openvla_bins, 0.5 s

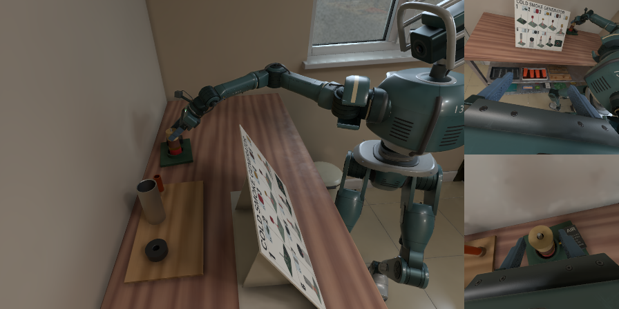R -232 -86 1048, -71 60 37, -7 -58 81, 66. L 696 23 467, -80 34 49, 21 -61 77, 110. Base. Camera 644, -5 -81 -58

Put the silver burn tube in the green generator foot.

151 113 108 128 126 125 154 128 128 128 128 128 128 255 128 128 128
